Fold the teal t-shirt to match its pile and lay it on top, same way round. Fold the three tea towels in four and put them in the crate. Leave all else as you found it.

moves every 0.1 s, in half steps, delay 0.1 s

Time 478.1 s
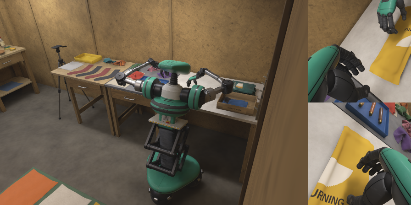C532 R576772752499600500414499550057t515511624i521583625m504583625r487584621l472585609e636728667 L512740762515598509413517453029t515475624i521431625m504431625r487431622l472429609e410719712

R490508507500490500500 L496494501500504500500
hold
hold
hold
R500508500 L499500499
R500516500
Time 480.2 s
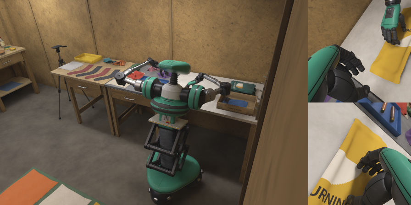C532 R575785752499600501411499546057t515511624i521583625m504583625r487584621l472585609e634734668 L511739762515598508413517455029t515475624i521431625m504431625r487431622l472429609e410719711

R500508500
R500506500
R500508500
hold
hold
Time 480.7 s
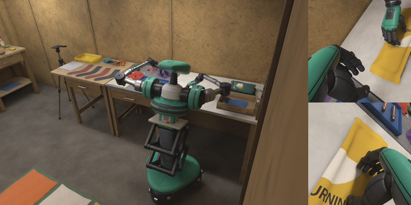C532 R575786753500600501411499546057t515510624i521583625m504583625r487584621l472585609e634734669 L511739762515598508413517455029t515475624i521431625m504431625r487431622l472429609e410719711

Rt500504500i500497500m500497500r500497500l500497500
Rt500506500i500495500m500495500r500495500l500494500
R500508500500500500500i500495500
R500506500499500499500i500495500m500495500r500495500l500494500
Rt500505500i500495500m500495500r500495500l500494500
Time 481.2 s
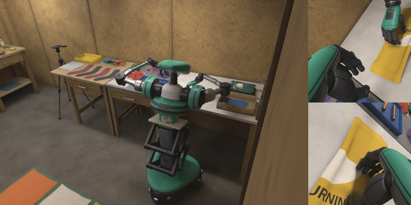C532 R575786753501600500411500547050t515513624i521578625m504578625r487579621l472579609e634734669 L511739762515598508413517455029t515475624i521431625m504431625r487431622l472429609e410719711

R499506499499498499500t500505500i500495500r500495500l500494500
Rt500504500i500495500m500496500r500495500l500494500
R501508499t500505500i500496500m500496500r500495500l500494500
Ri500496500m500496500r500495500l500495500
Rt500504500i500496500m500496500r500495500l500495500
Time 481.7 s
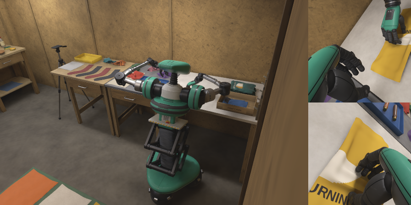C532 R575786753501600500411501546039t515518624i521573625m504572625r487571621l472569609e634734669 L511739762515598508413517455029t515475624i521431625m504431625r487431622l472429609e410719711

Rt500505500i500496500m500496500r500495500l501495500
Ri500496500m500496500r500495500l501495500
Rt500505500i500496500m500496500r500495500l500495500
Rt500505500i500496500m500496500r500495500l500495500
R500506500t500505500i500496500m500496500r500495500l500495500
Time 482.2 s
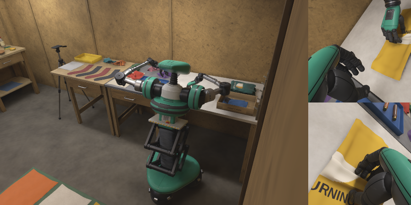C532 R575786753501600500411501546030t514522624i521567625m504566625r487563621l472562609e634734669 L511739762515598508413517455029t515475624i521431625m504431625r487431622l472429609e410719711

Rt501505500i500496500m500496500r500495500l500495500
Rt501506500i500496500m500496500r500495500l500495500
R499508499i500496500m500496500r500495500l500495500
Rt500506500i500496500m500496500r500495500l500495500
Rt500506500i500496500m500496500r500495500l500495500
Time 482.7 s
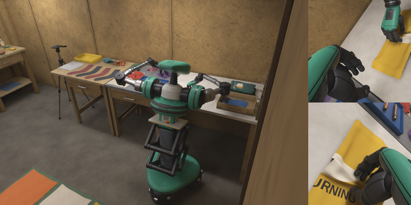C532 R575786753501600500411501546020t515526625i521562625m504560625r487555622l472554609e634734669 L511739762515598508413517455029t515475624i521431625m504431625r487431622l472429609e410719711

Rt500507500i500495500m500496500r500495500l500495500
R500508500t501508500i500495500m500496500r500495500
Rt501503499i500494499m500495500r500494500
Ri500494499m500495500
Ri500494500m500495500
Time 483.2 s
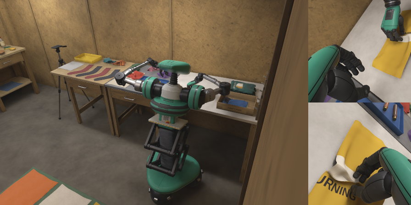C532 R575786753502600500411501546010t515530624i521556625m504554625r487548622l472549609e634734669 L511739762515598508413517455029t515475624i521431625m504431625r487431622l472429609e410719711

Rm500495500
R501506499i500495500m500495500
Ri500494499m500496500
Rt500502500m500499500
Rt501515496i499493497m500497498
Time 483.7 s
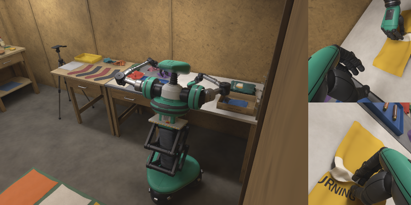C532 R575786753501600500411501546004t515530624i521550625m504548625r487547622l472549609e634734669 L511739762515598508413517455029t515475624i521431625m504431625r487431622l472429609e410719711

Rt503526491i499488494m501494496
Rt504533486i498484492m501492495
Rt504531487m501492496
Ri496485493
Ri497484493
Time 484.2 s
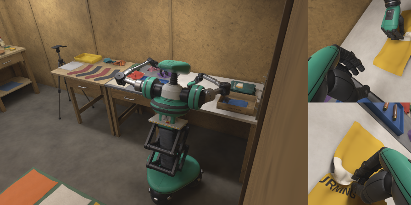C532 R575786753501600500411501546000t516535623i522550625m505548625r487547622l472549609e634734669 L511739762515598508413517455029t515475624i521431625m504431625r487431622l472429609e410719711

Rt503529487i497483492m500490495
hold
Rt503530487i497482492
hold
R500504500
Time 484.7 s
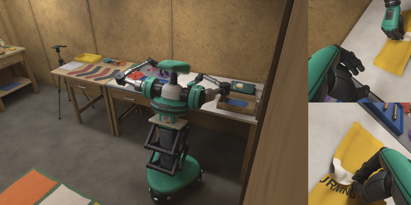C532 R575786753501600500411501546000t515535624i521549625m506548625r487547622l472549609e634734669 L511739762515598508413517455029t515475624i521431625m504431625r487431622l472429609e410719711

R500490500
R500472500t504531486
R501444499500502503500i498482491
R501426499
R501416499
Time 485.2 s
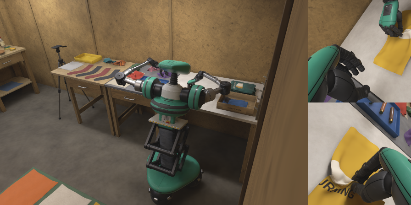C532 R575776753500600500412500547000t515536624i522550626m506548626r487547622l472549609e634731669 L511739762515598508413517455029t515475624i521431625m504431625r487431622l472429609e410719711

R501418499500502500500e500462500
R504416499500504500500i497481491e500458497
R506416497500506500500e501460493
R508412494500508500500e500460494
R511414494501510499500
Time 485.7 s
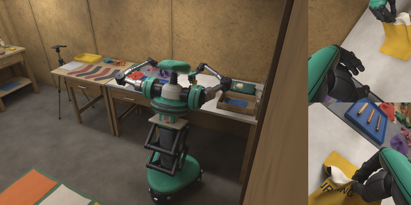C532 R576755752500600500414500550000t515536624i521550626m506548626r487547622l472549609e634721668 L511739762515598508413517455029t515475624i521431625m504431625r487431622l472429609e410719711

R516414493501512499500
R517420491501514499500
R518426487501516499500
R521432487503518497500
R530440482503520497500e510468467
